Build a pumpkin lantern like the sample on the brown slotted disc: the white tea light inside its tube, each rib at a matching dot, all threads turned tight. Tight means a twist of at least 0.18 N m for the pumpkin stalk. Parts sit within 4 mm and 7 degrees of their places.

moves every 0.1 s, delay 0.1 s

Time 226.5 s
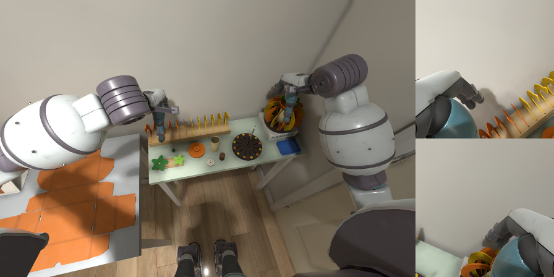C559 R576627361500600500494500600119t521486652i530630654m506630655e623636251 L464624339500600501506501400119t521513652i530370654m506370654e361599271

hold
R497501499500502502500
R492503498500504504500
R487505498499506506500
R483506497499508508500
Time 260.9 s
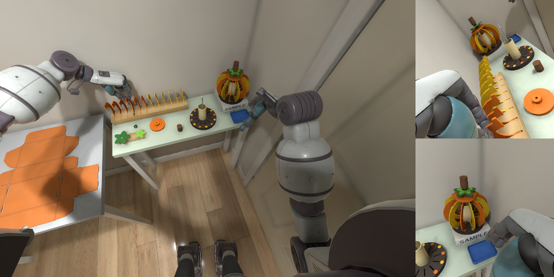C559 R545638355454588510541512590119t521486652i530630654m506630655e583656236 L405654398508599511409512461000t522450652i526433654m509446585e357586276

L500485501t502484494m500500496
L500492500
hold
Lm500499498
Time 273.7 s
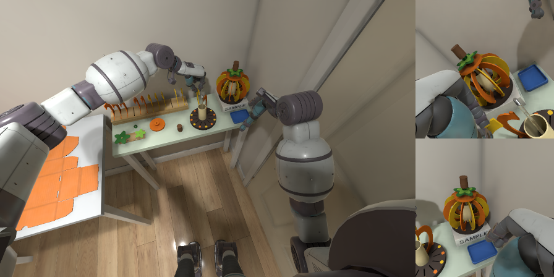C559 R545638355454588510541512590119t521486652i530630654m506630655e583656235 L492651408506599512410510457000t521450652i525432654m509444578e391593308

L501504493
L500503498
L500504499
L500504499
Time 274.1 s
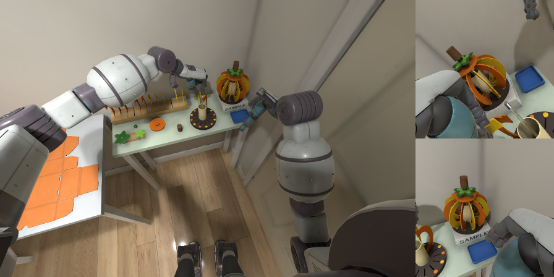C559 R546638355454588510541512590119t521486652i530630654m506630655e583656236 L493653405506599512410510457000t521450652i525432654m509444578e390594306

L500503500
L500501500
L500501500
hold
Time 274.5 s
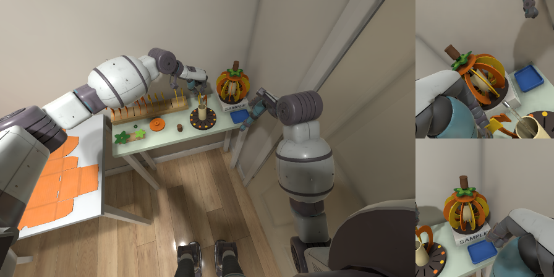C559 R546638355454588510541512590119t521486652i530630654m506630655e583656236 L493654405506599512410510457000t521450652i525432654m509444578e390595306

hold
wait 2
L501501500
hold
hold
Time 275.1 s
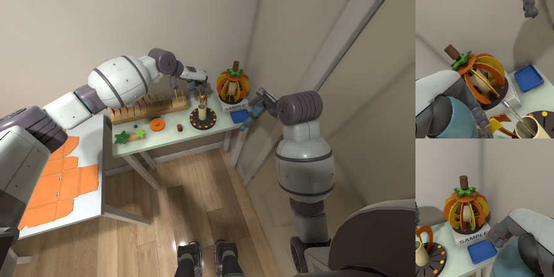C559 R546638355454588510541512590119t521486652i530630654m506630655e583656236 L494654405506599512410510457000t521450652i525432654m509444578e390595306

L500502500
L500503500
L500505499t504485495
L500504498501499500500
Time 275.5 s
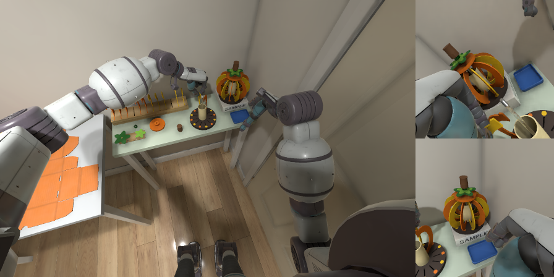C559 R546638355454588510541512590119t521486652i530630654m506630655e583656235 L494655405506599512410510457000t521450652i525432654m509444578e390596306

L500505497503499500500
L500504496504500500500
L500504495504500500500
L500503497
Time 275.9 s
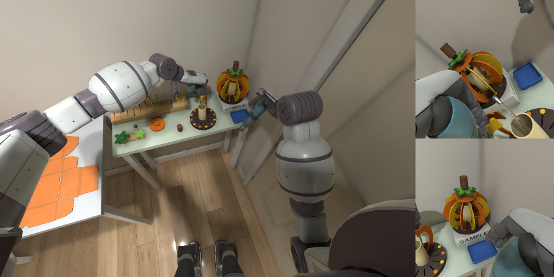C559 R546638355454588510541512590119t521486652i530630654m506630655e583656235 L494657404506599516411512457000t522450652i525432654m509444578e389597304

L500504498t503486495i502513495
Lt501494498i501506498
Lt500501500i500499500
L500501500
Lt500501500
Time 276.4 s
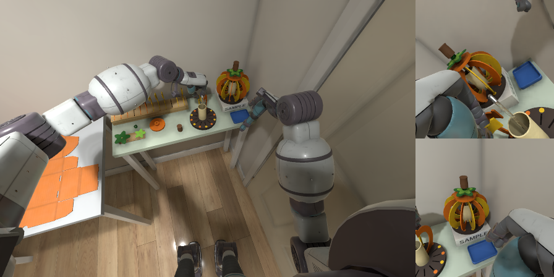C559 R545638355454588510541512590119t521486652i530630654m506630655e583656236 L494658403506598518411513457000t521451653i525431655m509444578e388598303

Li500499500
Lt501502500i500498500
Lt501502500i500498500
hold
Lt500503500m500500502
Li500499500m500503506
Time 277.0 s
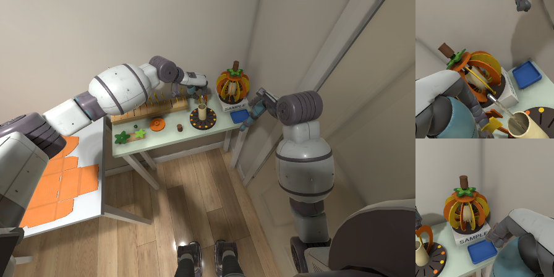C559 R545638355454588510541512590119t521486652i530630654m506630655e583656235 L493658403506598518411513457000t522453653i525428655m509444578e389598303

Lt499503500i499499500m500502510
Lm500501505
Lm500500503
Li500499500m500500503
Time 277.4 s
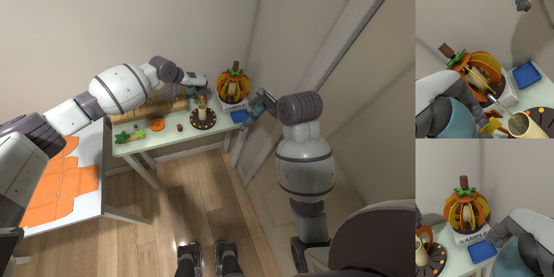C559 R546638355454588510541512590119t521486652i530630654m506630655e583656235 L493658403506598518411513457000t521457653i524428655m509446586e389598303

hold
L500490501500499501500
L499477503500498500500m499500503
L498470505499491499500m499500504
L497473505497480499500m500500503
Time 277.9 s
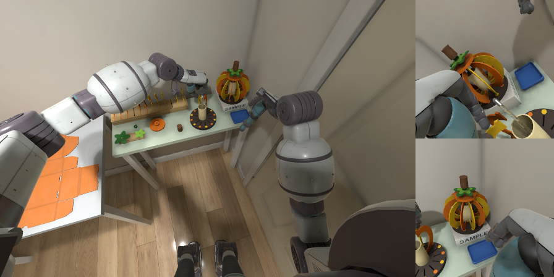C559 R545638355454588510541512590119t521486652i530630654m506630655e583656235 L493654404505598518411512456000t521457653i524427655m509446590e388596304

L495478506496472498500
L492482506496469497500
L488488506497469497500
L486491507498469497500
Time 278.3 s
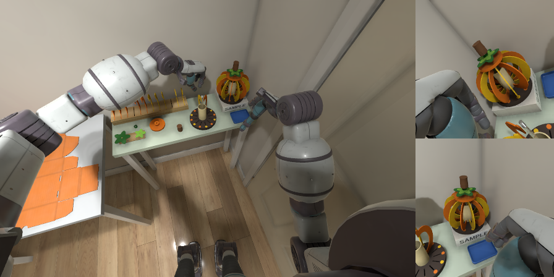C559 R545638355454588510541512590119t521486652i530630654m506630655e583656236 L491644406503599514432512427000t521457653i524427655m509446593e387596303

L483497507498469497500e505512495
L482501507498469496500e507513495
L483504505498469496500e510516494
L483506505499469496500e513518495
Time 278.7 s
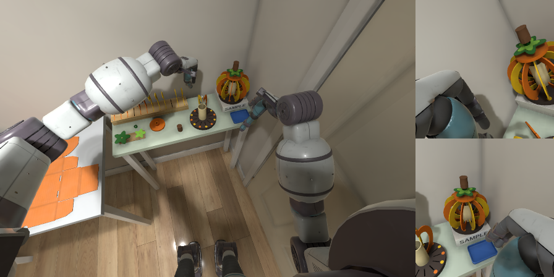C559 R546638355454588510541512590119t521486652i530630654m506630655e583656236 L484642409503599511471511405000t521457653i524427655m509446593e389601301

L482508504499469496500e514518496
L482509504500469496500e515517497
L483508503501468496500e517516498
L482507503501468496500
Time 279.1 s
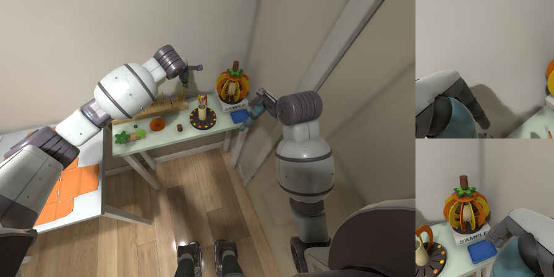C559 R545638355454588510541512590119t521486652i530630654m506630655e583656236 L477645411507599511516510402000t521457653i524427655m509446593e394609299

L482505502501469496500
L481504501502469497500
L482502500502469497500
L482501499502469497500e520509504
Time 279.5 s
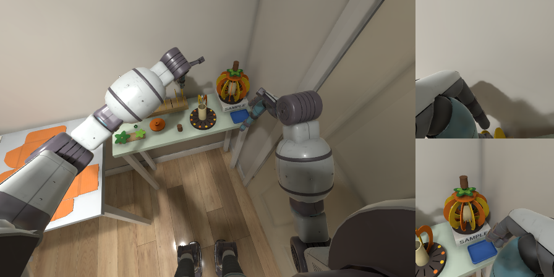C559 R545638356454588510541512590119t521486652i530630654m506630655e583656236 L469646412508598517558509419000t521457653i524427655m509446593e401615298

L482500498503469497500e520507505
L482500497503469498500e522507505
L482500495503469498500e524508504
L484501495504469499500e525507505
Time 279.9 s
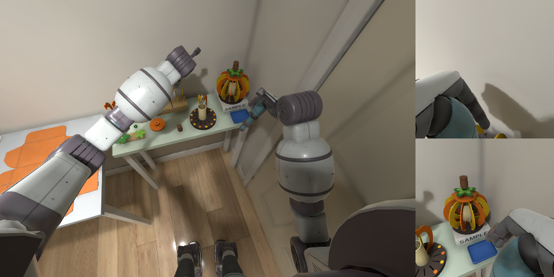C559 R546638356454588510541512590119t521486652i530630654m506630655e583656236 L461646412505597524587508452000t521457653i524427655m509446593e409619299

L485503495503471500500e524506505
L486505496503475500500e522505505
L489504497503477500500e538517496
L489504497503479500500e562531486
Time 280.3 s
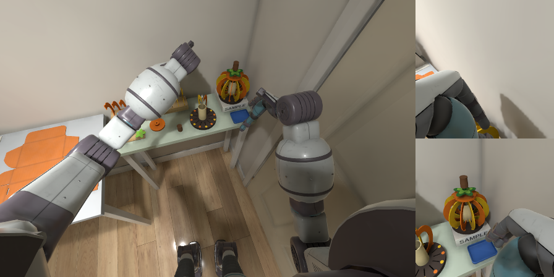C559 R545638356454588510541512590119t521486652i530630654m506630655e583656236 L454646410496595530599506491000t521457653i524427655m509446593e418621300

L491505496502480500500e570530484
L491506495502481501500e562519489
L491506497503480502500e554509495
L490508497503480502500e549503498
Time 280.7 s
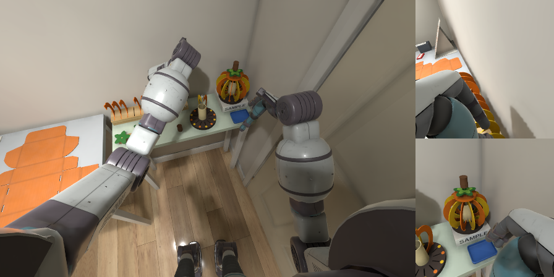C559 R545638356454588510541512590119t521486652i530630654m506630655e583656236 L449647409489594531598504520000t521457653i524427655m509446593e443632295

L493510497502483502500e535499500
L497510498502489502500e519498501
L499508499501495502500
L500504500
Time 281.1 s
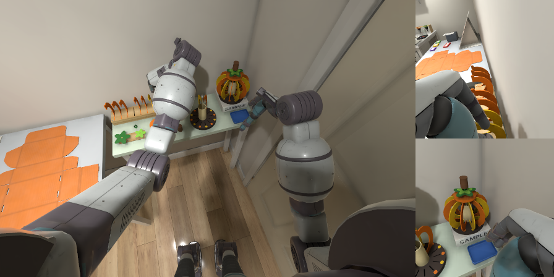C559 R545638356454588510541512590119t521486652i530630654m506630655e583656236 L446651408481593531590505543000t521457653i524427655m509446593e457632295

hold
hold
L501506499499500499500
L501512499e495501500
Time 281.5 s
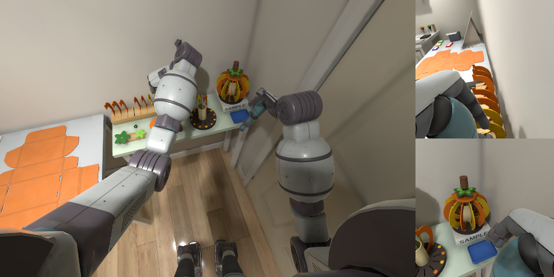C559 R546638356454588510541512590119t521486652i530630654m506630655e583656236 L446652408479593531590505544000t521457653i524427655m509446593e458632295

L500515499e492501500
L499514500499500500500e491501500
L500510500e493500500
L500507500e492500500
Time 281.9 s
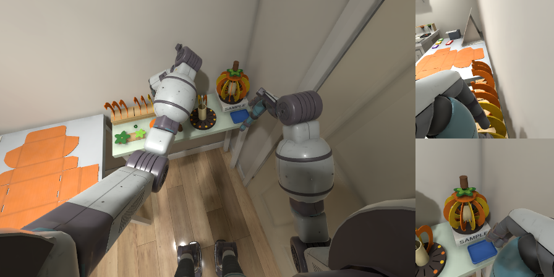C559 R546638356454588510541512590119t521486652i530630654m506630655e583656236 L446657408480593530590505544000t521457653i524427655m509446593e456632295

Le495499500
hold
hold
hold
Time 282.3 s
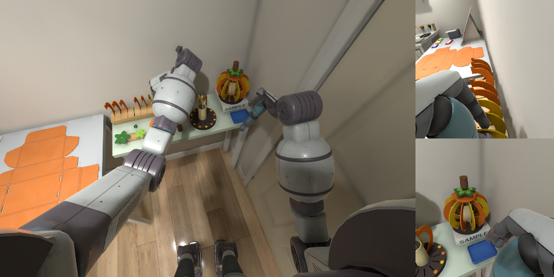C559 R545638356454588510541512590119t521486652i530630654m506630655e583656236 L446659408480593530590505544000t521457653i524427655m509446593e454632295

Lt500497501i500504501
hold
Lt500496500i500505500
Lt500494500i501506500
Lt500498499
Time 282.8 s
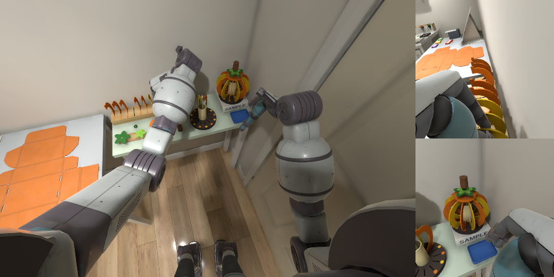C559 R545638356454588510541512590119t521486652i530630654m506630655e583656236 L446659408480593530590505544000t521454653i524431655m509446593e454632295

L500499500t501495498i501507498m500500499
L500494500t501489496i502513495m500500496e504500499
L500488500t502482494i503517493e509500499
L500482500t502482494m500500496e515499500
